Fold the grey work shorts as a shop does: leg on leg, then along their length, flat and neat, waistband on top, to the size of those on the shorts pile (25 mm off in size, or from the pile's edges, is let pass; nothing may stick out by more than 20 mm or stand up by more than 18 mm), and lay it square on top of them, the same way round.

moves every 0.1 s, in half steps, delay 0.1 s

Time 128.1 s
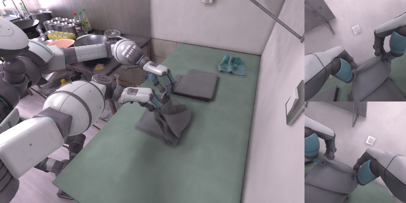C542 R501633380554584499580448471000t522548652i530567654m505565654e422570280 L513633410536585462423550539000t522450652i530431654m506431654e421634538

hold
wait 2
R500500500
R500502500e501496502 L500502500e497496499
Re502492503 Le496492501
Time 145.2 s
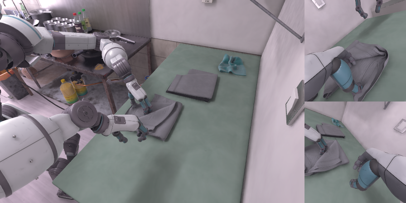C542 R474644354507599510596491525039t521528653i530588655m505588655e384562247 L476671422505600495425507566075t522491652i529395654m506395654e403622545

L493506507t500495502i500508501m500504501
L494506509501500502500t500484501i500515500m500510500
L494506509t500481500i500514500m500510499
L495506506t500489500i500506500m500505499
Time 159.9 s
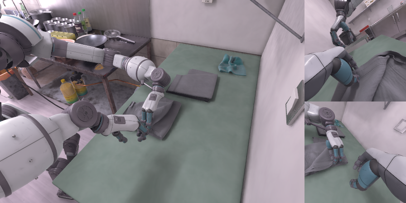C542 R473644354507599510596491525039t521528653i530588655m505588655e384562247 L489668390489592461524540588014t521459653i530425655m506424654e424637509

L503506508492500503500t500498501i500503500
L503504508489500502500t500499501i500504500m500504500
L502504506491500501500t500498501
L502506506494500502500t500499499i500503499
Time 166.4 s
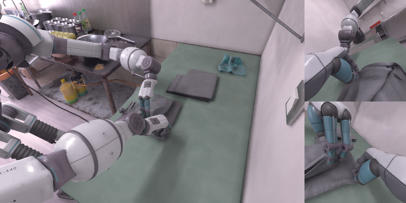C542 R501670379505598522589486542000t521549652i530567654m506569654e415575269 L486655399499591460501541591000t521453653i530433654m506434654e415630528

L482488534503472501500
L479490533501470502500
L480490535501470502500
L480494535503470501500
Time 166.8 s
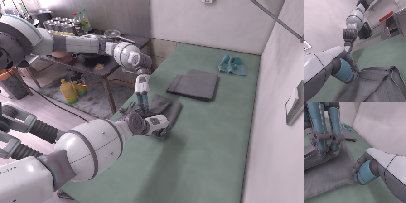C542 R501670379505598522589486542000t521549652i530567654m506569654e415575269 L483653405506592462485539591000t521452653i530433654m506434654e409626537

L479496536502470499500
L478498535499470498500
L478506535496470498500
L479510533493470497500
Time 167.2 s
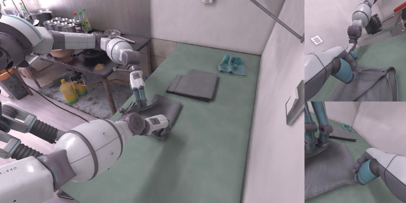C542 R501670379505598522589486542000t521549652i530567654m506569654e415575269 L479652412514592464466538586000t521452653i530433654m506434654e400622547

L479516533492470496500e444502538
L479516533492470496500
L480518531494472495500
R500502500 L480518528495474496500
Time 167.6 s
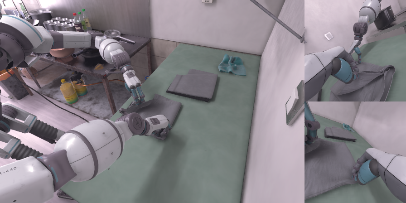C542 R501670379505598522589486542000t521549652i530567654m506569654e415575269 L474655420525590464448544573000t520452653i530433654m506434654e385624556

L482520527495474496500
L483520528494476495500
L485520527494478495500
L485520525495480493500
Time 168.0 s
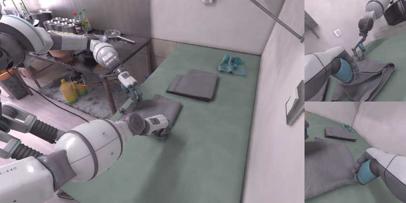C542 R501670379505598522589486542000t521549652i530567654m506569654e415575269 L471659426534587465438549561000t520452653i530433654m506434654e374631558

L487522521495482493500
L486522519497484495500
L490520517497486495500
R498500501 L500500500500500500500
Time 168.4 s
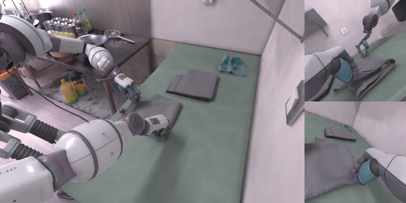C542 R501670379505598522590486542000t521549652i530567654m506569654e415575269 L469662429540585467434552554000t520452653i530433654m506434654e367636558

L498498501
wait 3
L498498501
Le505490504
Le507484507
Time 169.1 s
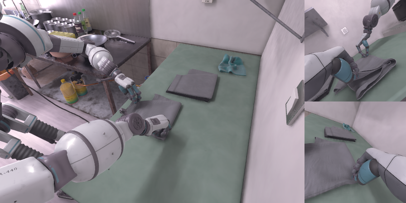C542 R501670379505598522590486542000t521549652i530567654m506569654e415575269 L469662429540585467434552553000t520452653i530433654m506434654e367636558

Le507482507
hold
hold
hold
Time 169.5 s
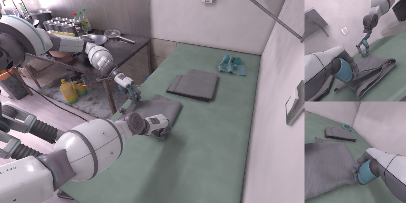C542 R501670379505598521589486542000t521549652i530567654m506569654e415575269 L469661430541585467434552553000t520452653i530433654m506434654e368633559

hold
R500492500 L500500500501500502500
R500484500 L500502500502498503500
R497474502 L501502502503498505500
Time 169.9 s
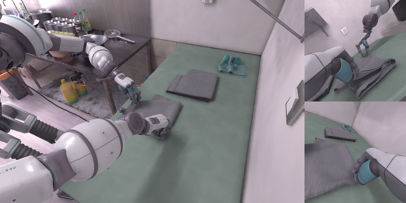C542 R501669379505598521590486542000t521549652i530567654m506569654e415575269 L469662430540586467433552554000t520452653i530433654m506434654e368633559

R490472507 L501502502505496507500
R482472512t500499500 L501502502505496507500
R474476515t500498501i500503501m500501501 L500502500507496507500
R465482519 L501502502507496507500
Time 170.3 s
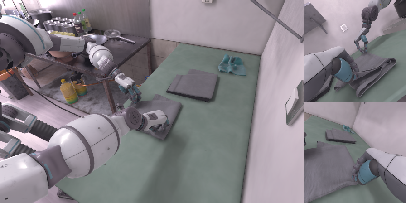C542 R498664381505598521590486542000t521549652i530567654m506569654e414572268 L469662430537588471430547553000t520452653i530433654m506434654e370633558

R458492524t500498501 L501502502508496509500
R457502522 L501504502507496510500
R465508519 L503502501507496510500
R473518514e501516502 L501504502506496508500
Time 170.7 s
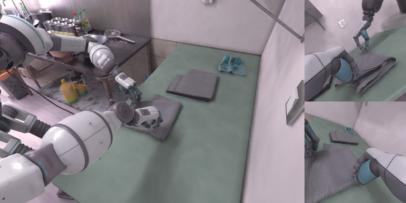C542 R490662385505598521590486542002t521547653i530569655m506569655e412574266 L469663431532592476426540553000t520452653i530433654m506434654e374632557

R482526510e503514501 L501504502507496507500
R492528506 L501502502507496507500
R497530502 L502504499506496508500
R503518501 L503498501503496505500
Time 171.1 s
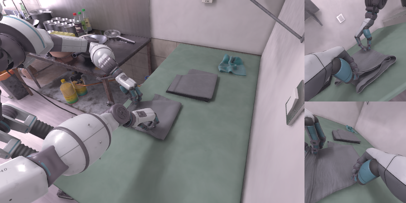C542 R487668387505598521590486542003t521547653i530569655m506569655e413578267 L469664431527594482422533553000t520452653i530434654m506434654e378633555

R500516500 L501502502503498505500
R502510499 L501502502
R505506497
R509502496 L502504499
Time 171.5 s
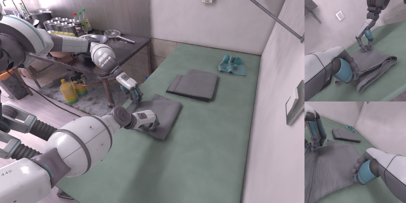C542 R487670387505598521590486542003t521547653i530569655m506569655e413579267 L469664431525595483420530552000t520452653i530434654m506434654e379633555

R511500495 L502504499501500502500
R513500494 L502504499
R514500493 L503502501
R514502493 L503504501501500502500
